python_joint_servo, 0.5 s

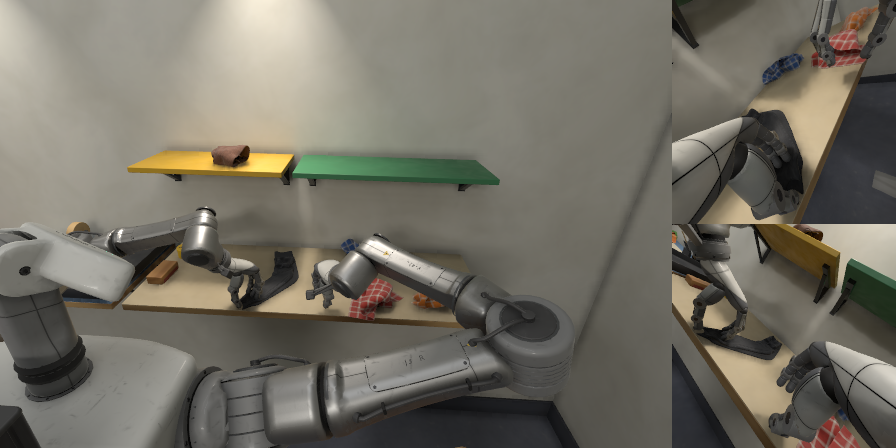R joints 45 106 -38 130 -103 35 -143, 502 -293 68, 29 11 -95, 89 35 31, 38, tips 14 24 134, 25 78 136, 6 78 135, -11 79 131. L joints 82 33 -57 106 -118 83 -126, 535 -78 19, -2 1 -100, -85 53 2, 40, tips 14 -23 134, 25 -79 135, 7 -79 136, -12 -79 132. Torso joints 500. Base. Camera -238 -360 622, 91 4 -42, 5 -100 2
right.servo_j([0.785, 1.845, -0.657, 2.276, -1.801, 0.618, -2.499])
right.gripper.move(0.038)
right.move_thumb(0.014, 0.024, 0.134)
right.move_index(0.025, 0.078, 0.136)
right.move_middle(0.006, 0.078, 0.135)
right.move_ring(-0.011, 0.079, 0.131)
left.servo_j([1.431, 0.584, -1.000, 1.849, -2.059, 1.444, -2.200])
left.gripper.move(0.040)
left.move_thumb(0.014, -0.023, 0.134)
left.move_index(0.025, -0.079, 0.135)
left.move_middle(0.007, -0.079, 0.136)
left.move_ring(-0.012, -0.079, 0.132)
torso.move(0.500)
base.move(0.000, 0.000, 0.000)

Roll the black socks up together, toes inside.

right.move_index(0.025, 0.078, 0.135)
left.servo_j([1.432, 0.599, -1.004, 1.940, -2.079, 1.494, -2.092])
left.move_index(0.025, -0.078, 0.135)
